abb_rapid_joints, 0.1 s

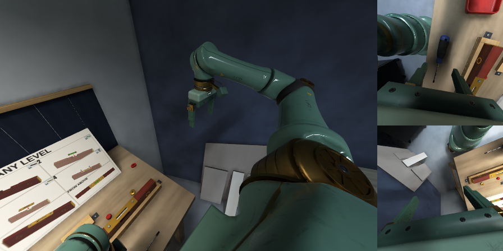R joints 112 84 -89 117 151 -136 85, 342 -417 379, 0 -1 -100, -2 100 -1, 110. L joints 46 19 -77 122 100 -136 -119, 268 35 121, 0 0 -100, 99 15 0, 60. Torso joints 440. Base. Head -48 36. Camera 94 -65 653, 54 -60 -59, -74 -67 0
T_ROB_R: MoveAbsJ [111.8,83.5,-89.2,116.9,151.2,-135.8,84.8], vmax, fine, tool0;
T_ROB_R: g_MoveTo 110.0;
T_ROB_L: MoveAbsJ [46.4,19.2,-77.5,121.9,100.2,-135.9,-119.2], vmax, fine, tool0;
T_ROB_L: g_MoveTo 59.9;
Set_torso [440.2];
Set_base [0.0,0.0,0.0];
Set_head [-47.9,36.4];

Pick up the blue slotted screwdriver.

T_ROB_R: MoveAbsJ [111.7,83.5,-89.2,116.9,151.1,-135.8,84.8], vmax, fine, tool0;
T_ROB_L: MoveAbsJ [43.1,19.1,-76.5,120.4,95.6,-134.9,-122.7], vmax, fine, tool0;
